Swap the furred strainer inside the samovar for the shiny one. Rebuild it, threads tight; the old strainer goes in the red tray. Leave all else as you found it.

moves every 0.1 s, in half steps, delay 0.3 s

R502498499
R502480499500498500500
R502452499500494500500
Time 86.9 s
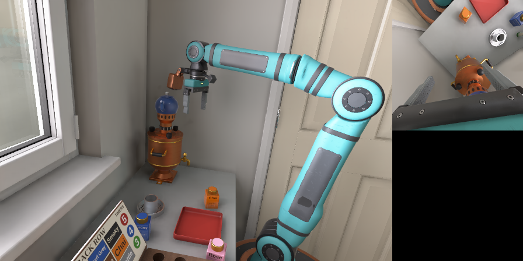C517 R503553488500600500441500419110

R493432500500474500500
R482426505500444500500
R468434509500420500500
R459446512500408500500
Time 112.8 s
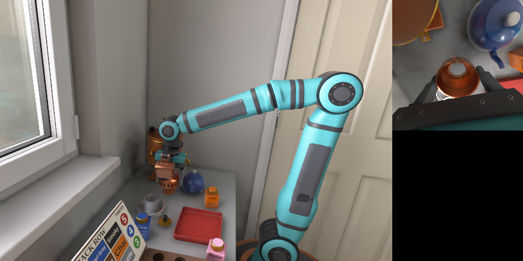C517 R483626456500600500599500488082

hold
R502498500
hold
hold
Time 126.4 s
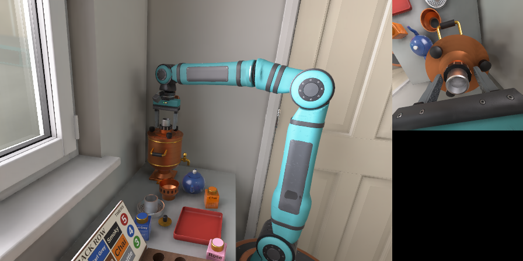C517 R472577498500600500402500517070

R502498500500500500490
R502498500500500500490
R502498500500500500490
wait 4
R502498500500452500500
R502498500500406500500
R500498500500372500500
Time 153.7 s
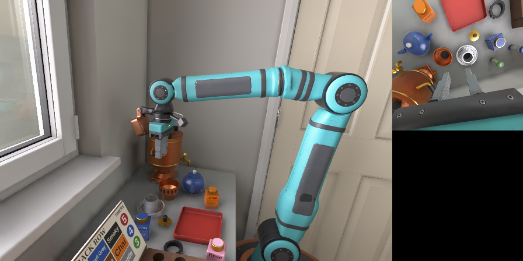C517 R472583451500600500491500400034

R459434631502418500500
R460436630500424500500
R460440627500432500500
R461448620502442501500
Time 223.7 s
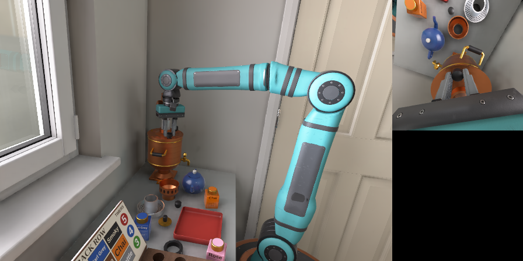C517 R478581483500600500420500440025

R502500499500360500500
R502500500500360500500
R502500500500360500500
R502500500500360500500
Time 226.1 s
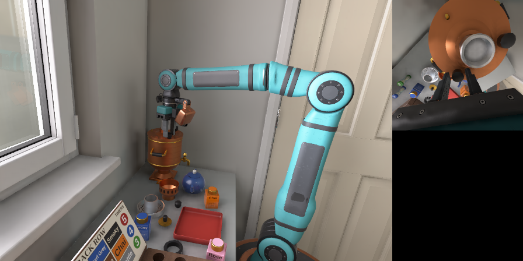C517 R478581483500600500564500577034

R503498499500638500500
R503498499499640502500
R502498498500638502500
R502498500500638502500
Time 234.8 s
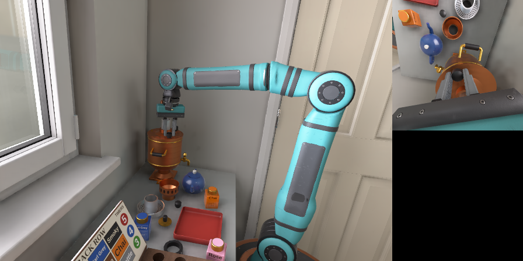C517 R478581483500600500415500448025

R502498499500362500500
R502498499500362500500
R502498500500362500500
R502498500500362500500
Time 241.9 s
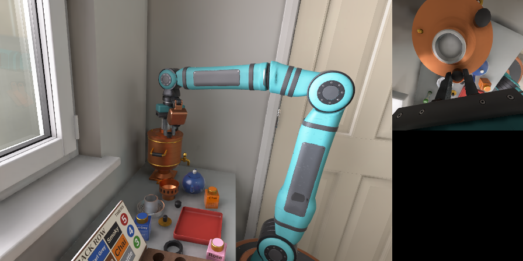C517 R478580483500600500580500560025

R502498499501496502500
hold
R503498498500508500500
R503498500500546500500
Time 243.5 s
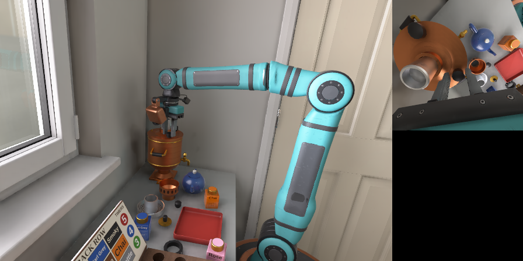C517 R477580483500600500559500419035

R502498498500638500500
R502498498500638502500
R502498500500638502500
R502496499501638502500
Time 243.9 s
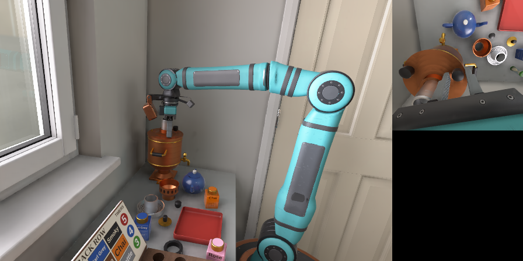C517 R478580483500600500490500401035

R502498499500638500500
R501498499500638500500
R503498499500630500500
R503498499500592500500
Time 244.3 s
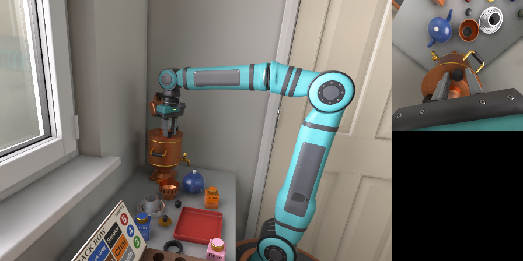C517 R477580483500600500419500441035

R502498500500548500500
hold
R502498500500502500465
hold
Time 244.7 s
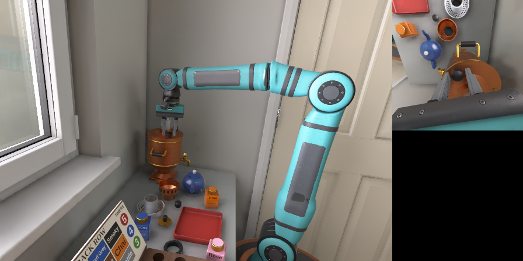C517 R478580483500600500400500506035

hold
hold
hold
hold
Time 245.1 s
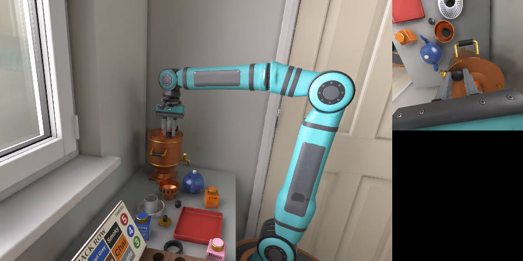C517 R478580483500600500400500509025

R502498498500454500500
R502498498500408500500
R502498498500374500500
R500498498500364500500
R501498498500362500500
R501498498500362500500
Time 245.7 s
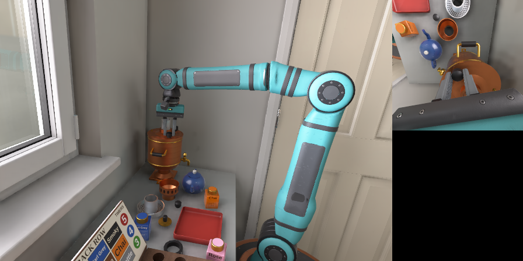C517 R478580483500600500406500467025

R501498499500362500500
R502498499500362500500
R502498499500362500500
R502498500500362500500
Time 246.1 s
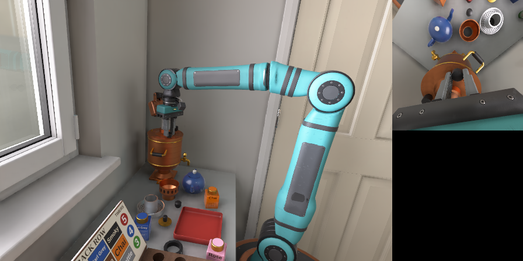C517 R477580483500600500452500412025

R502498500500362500500
R502498500500362500500
R502498501500362500500
R502498501500362500500
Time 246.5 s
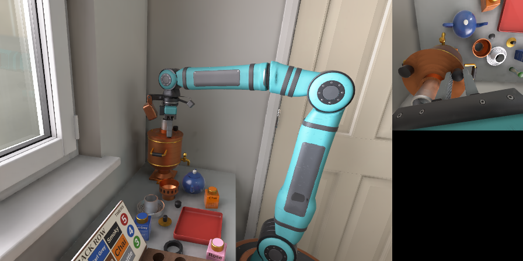C517 R477580483500600500533500406025

R503498500500362500500
R503498501502362499500
R502498499502362499500
R500498500502362500500
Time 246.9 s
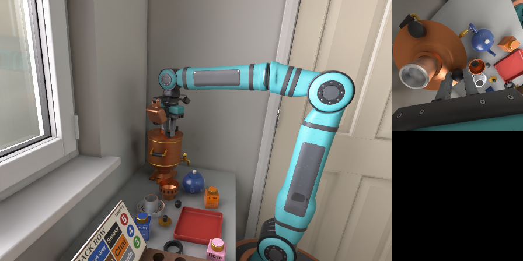C517 R478580483500600500596500471025

R500498500500362500500
R500498500500368500500
R500498500502408501500
R500498500501452501510
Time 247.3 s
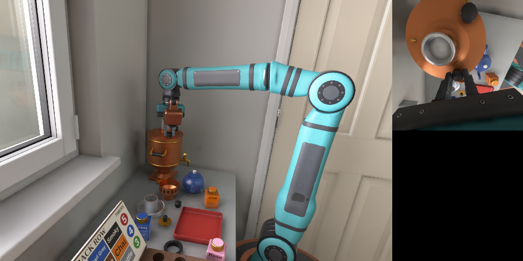C517 R478580483500600500586500551025

hold
hold
hold
R503496500500506500500
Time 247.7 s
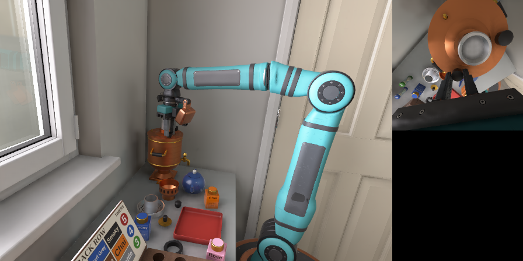C517 R478580483500600500558500581034

R503496500500532500500
R503498500500562500500
R502498499500584500500
R501498499500592500500
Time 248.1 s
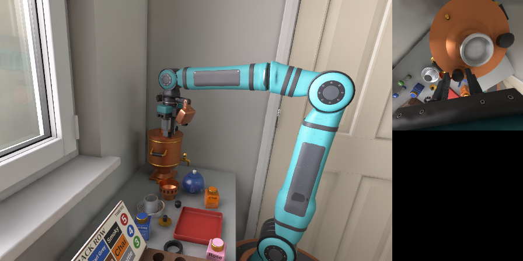C517 R477580483500600500560500580035

R501496498500592500500
R503496499500588500500
R503496499500562500500
hold
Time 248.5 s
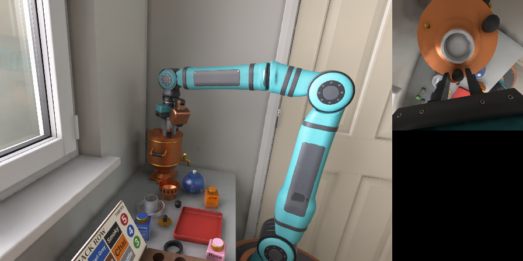C517 R477580483500600500593500537035

hold
R502498500500500502465
hold
R502500500500500500500
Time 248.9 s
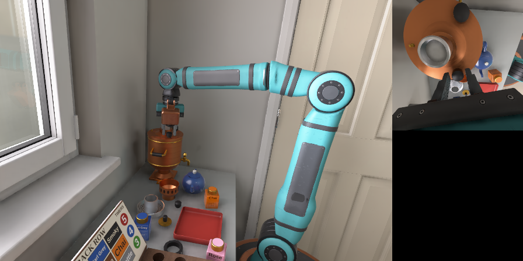C517 R477580483500600500599500510035

hold
hold
hold
R500500498500460500500
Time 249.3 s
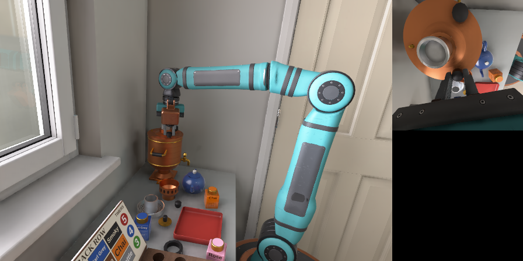C517 R478580483500600500599500510025

R500500498500420500500
R500500498500390500500
R502498499500386500500
R503494499500408500500
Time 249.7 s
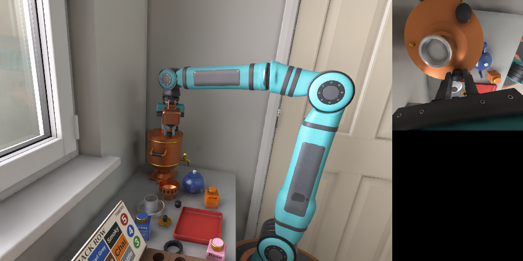C517 R477580483500600500593500537025

R503490500500436500500
R501488499500466500500
R502492499500484500500
hold
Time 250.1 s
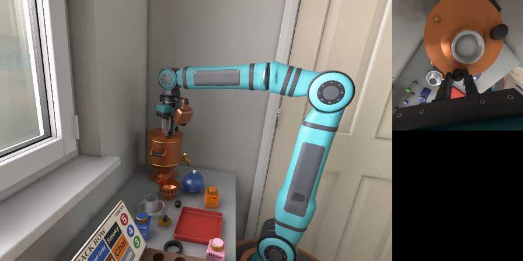C517 R478579483500600500562500578025

hold
hold
R502474499500502500500
R502448499500508500500
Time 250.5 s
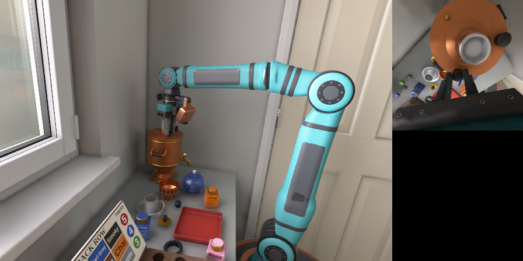C517 R478579483500600500559500581025

R503408500501524502500
R503382500500540500500
R503358500500560500500
R501348499500572500500
R501342499500584500500
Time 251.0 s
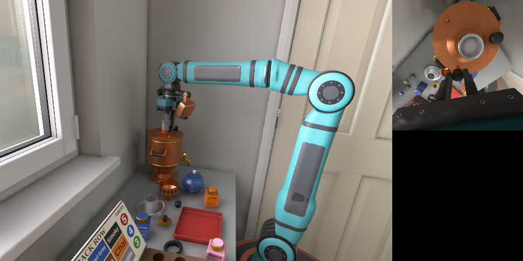C517 R478569483500600500565500576025

R503344500500590500500
R509358505500590500500
R517380511500584500500
R531424519500574500500
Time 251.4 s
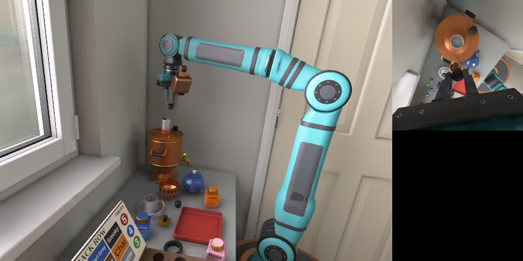C517 R478542483500600500591500541025

R544472530500566500500
R559522541500572500500
R572556550500582500500
R580576553500590500500
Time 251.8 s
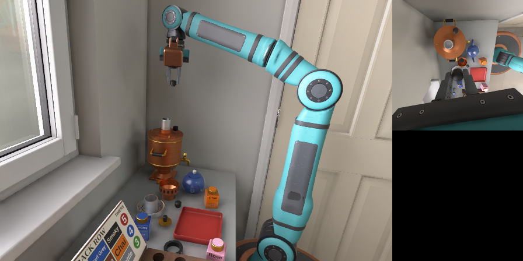C517 R481524485500600500600500493025

R581584557500594500500
R582588558502596499500
R580590557503598500500
R578600552503598500500
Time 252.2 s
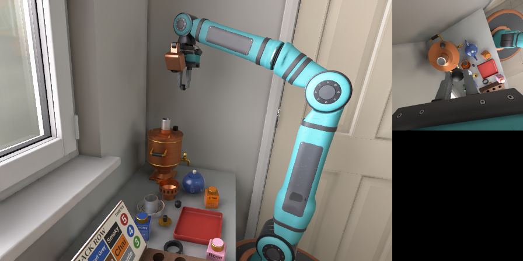C517 R493534494500600499584500446025

R570610546502596501500
R560626540500594500500
R548638534500592500500
R538648526500588500500
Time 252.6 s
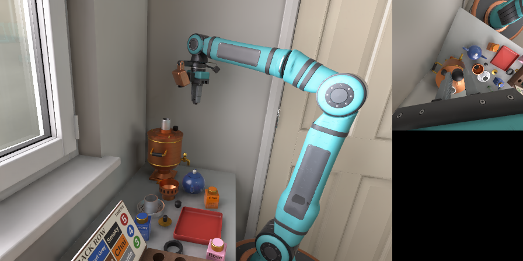C517 R508553505500600500533500406025

R527652517502580500500
R519654512502564500500
R514656507502548500500
R508656504502528499500
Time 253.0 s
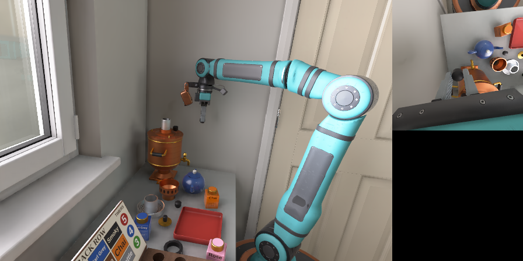C517 R514575510500600499485499401025

R504656500
R502652499
R502646499
R503626497
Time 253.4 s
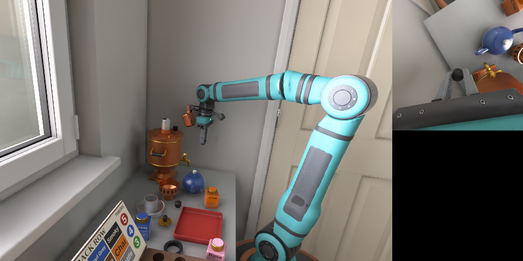C517 R516603511500600500459500409025

R501602497
R502572499
R502546499
R502524499
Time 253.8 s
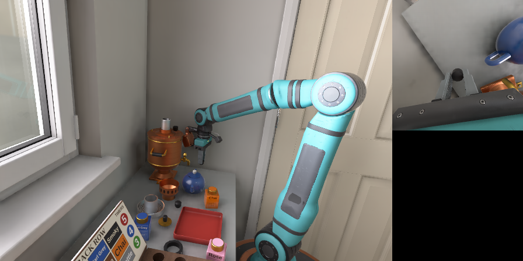C517 R516630511500600500459500409025

hold
hold
hold
R502498499
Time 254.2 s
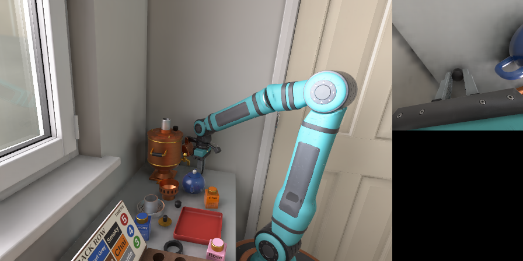C517 R516636511500600500459500409025

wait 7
R502498499500500500510
R502498499500500500509
hold
hold
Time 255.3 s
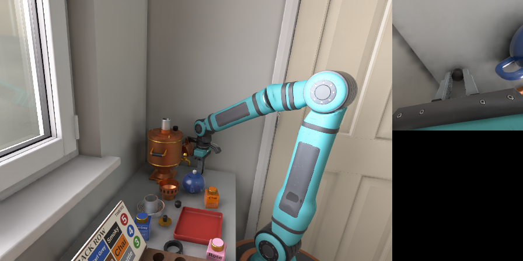C517 R517636511500600500459500409035

R499490498
R499466498500502500500
R499434498
R499400498500506500500
R498378496500510500500
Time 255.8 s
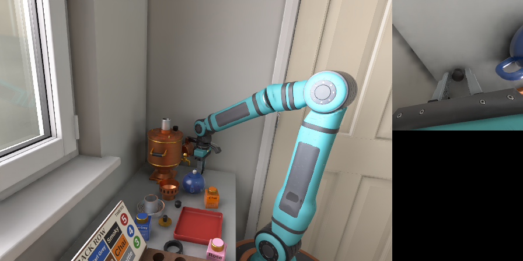C517 R516635511500600500459500409034

R495364494500516500500
R492362488500518500500
R483364480500520500500
R473368472500522500500
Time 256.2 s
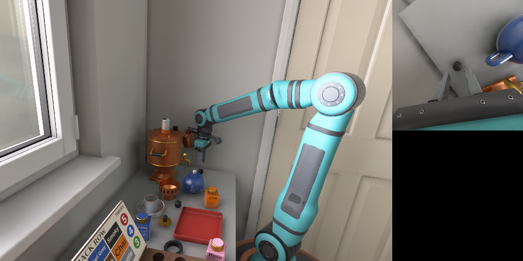C517 R516618511500600500455500411034

R457374463500522500500
R444382458498522501500
R430388459498522501500
R420394470498522501500
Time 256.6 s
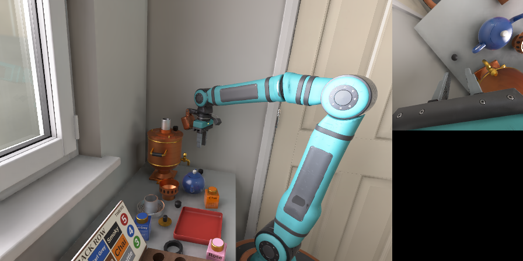C517 R512595508500600501444501417034

R411398492500522500500
R410404514500520500500
R412418537500518500500
R420438547499514501500
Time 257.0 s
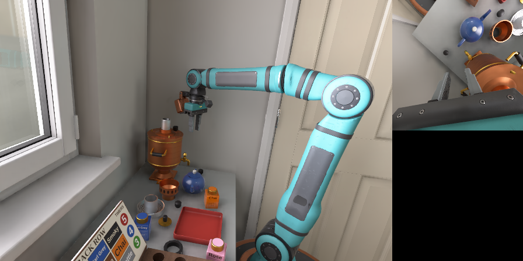C517 R498573502500600501432500426034

R441478543499510501500
R464508530
R484518515500502500500
hold
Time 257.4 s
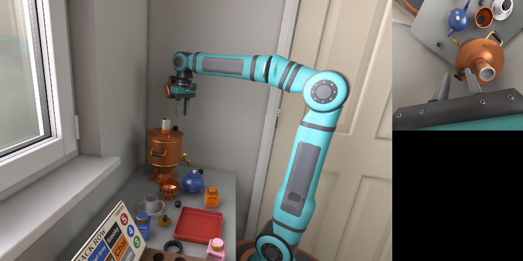C517 R485562508500600500426500432034

hold
hold
R501502499
R501524499
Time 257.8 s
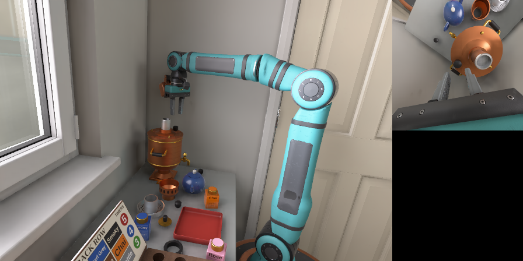C517 R482564510500600500425500434034

R501550499
R503570500
R503576500
R504562498
R501546499
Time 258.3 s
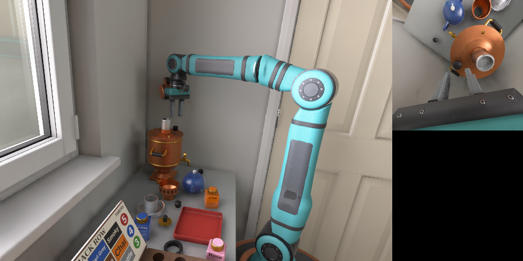C517 R482569510500600500425500434034

R501524499
hold
hold
R501498499500500500466
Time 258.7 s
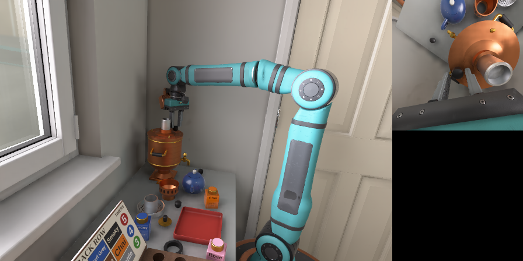C517 R482580510500600500425500434034

hold
R501500499
hold
hold
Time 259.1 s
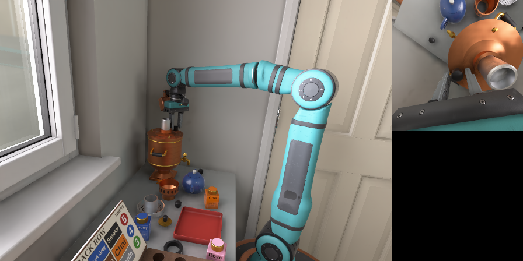C517 R482581510500600500425500434025

hold
R501500499500454500500
R501500499500408500500
R501500499500372500500
R502500499500364500500
R502500499500362500500
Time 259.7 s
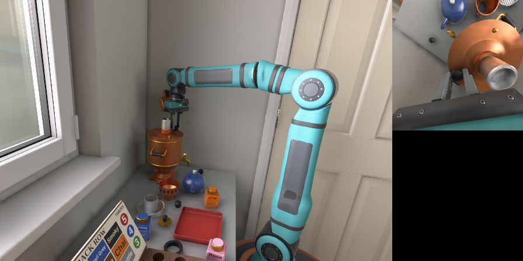C517 R482581510500600500442500419025

R502500498500360500500
R502500498500360500500
R502500498500360500500
R501500498500362500500
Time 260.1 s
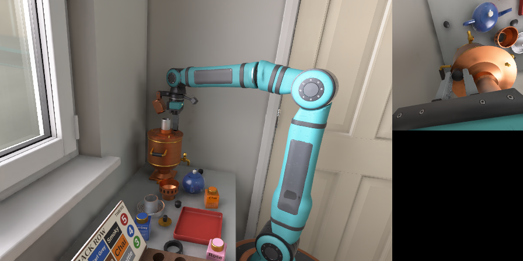C517 R482581510500600500510500400025

R501500498500368500500
R501500499500408500500
R502500499500452500500
hold
